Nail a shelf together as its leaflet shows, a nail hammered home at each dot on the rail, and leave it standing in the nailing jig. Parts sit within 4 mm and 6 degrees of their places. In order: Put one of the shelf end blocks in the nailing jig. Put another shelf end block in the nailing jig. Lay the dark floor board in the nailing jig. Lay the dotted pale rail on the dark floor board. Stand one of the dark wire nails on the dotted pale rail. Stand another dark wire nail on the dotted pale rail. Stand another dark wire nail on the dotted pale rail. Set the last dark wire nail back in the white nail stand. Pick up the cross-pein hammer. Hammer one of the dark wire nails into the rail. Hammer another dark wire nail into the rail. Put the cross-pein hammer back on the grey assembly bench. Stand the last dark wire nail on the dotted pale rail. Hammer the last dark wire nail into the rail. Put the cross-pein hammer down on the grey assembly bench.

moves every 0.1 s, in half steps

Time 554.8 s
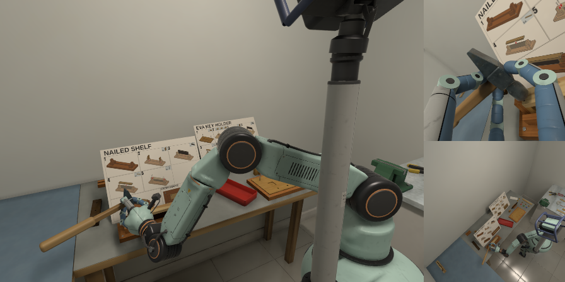C521 R423617422433493574517595524025t500483645i530507646m492511643e516554383

R506330492512512512500
R503452497503504503500
R495628507490490492500
R494708510484484487500
R499544502496496498500
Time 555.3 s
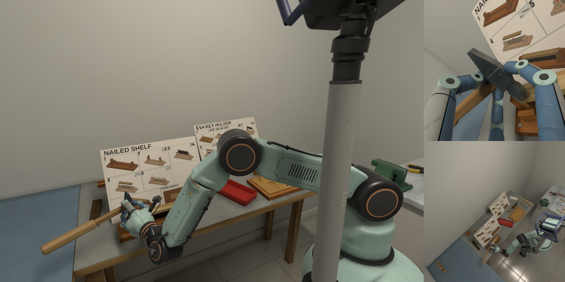C521 R423627422431497572519596522025t500481646i531505646m493510643e516556384

R504330491512512512500
R508328492513512510500t500528482m526477473
R505454498504504502500
R495626507490492494500
R492708510483484489500
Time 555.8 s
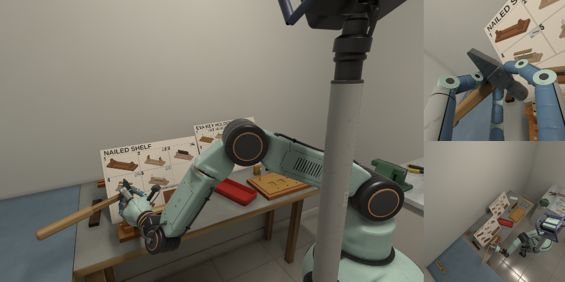C521 R423620422432495573518596523025t500483645i531507646m493512643e519549383

R499544502496496498500
R505338498511512509500
R514370523504506506500
R518506551490492494500
R507550544
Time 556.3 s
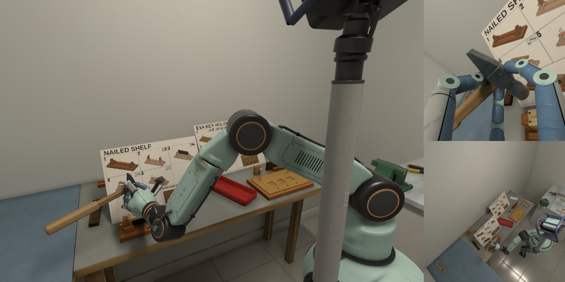C521 R426612428431497572519596522025t500484644i531506646m494512643e521544387

R500518515496498498500
hold
hold
hold
hold
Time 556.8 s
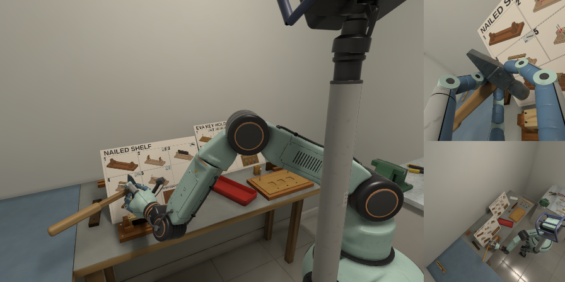C521 R425613429431497572519596521025t500484644i531506646m493512643e521545388

R491454470503510514500
R485418444506520526500
R490438452504516521500t500526484
R494498482499504508500
R497626507489490495500
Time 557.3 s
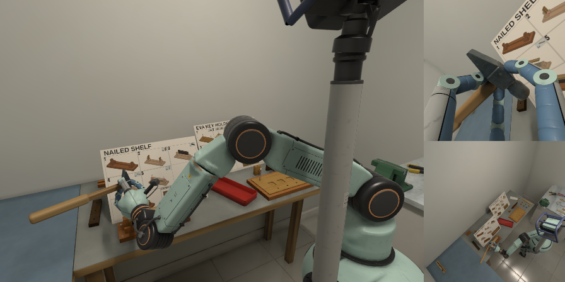C521 R423605421438488578508597521025t500484645i531506646m494512643e520547381

R499708513483484489500
R499550502497496497500
R501332492513512510500
R506330492511512509500t500527482m524476474
R505452498502504501500
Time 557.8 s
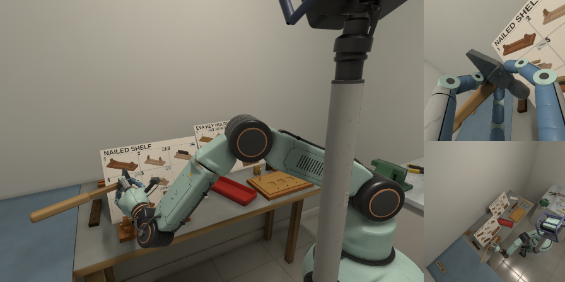C521 R424601421439487578509597522025t500484645i532506646m494513642e520546381

R495628507490492494500
R494708508484484491500
R499546502496496498500
R503332493513512510500
R508330492511512509500
